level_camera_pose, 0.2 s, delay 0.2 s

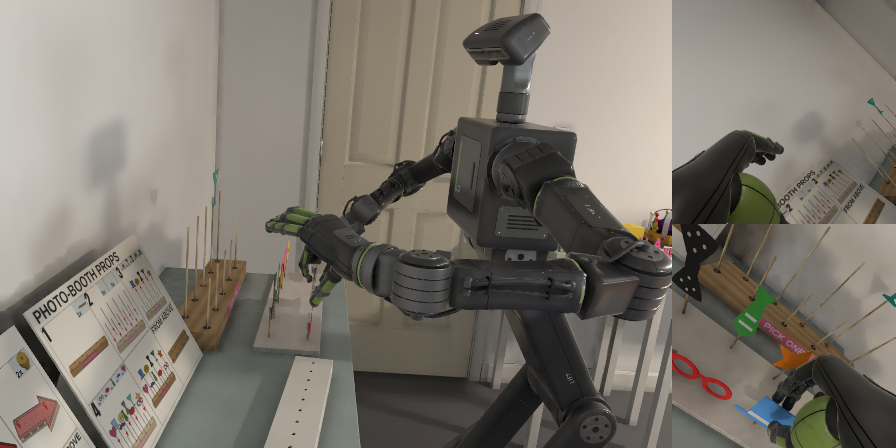R -13 517 1467, -6 100 0, -100 -6 0, 17, tips 15 31 124, 24 63 126, 7 63 126, -10 40 66, -21 39 60. L -31 264 810, -57 62 54, 45 79 -42, 96, tips 15 12 123, 21 -106 124, 4 -106 125, -13 -107 122, -28 -104 102. Base. Camera 1371, 2 24 97, 100 -8 0
R497629617494600500400494500017t500500500i500500500m500500500r500500500l500500500 L492566452443562554545579458096t500500500i500500500m500500500r500500500l500500500 B500500500

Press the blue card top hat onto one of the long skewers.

R497631617494600500400494500018r500500499l501500499 L492566453443562554545579458096
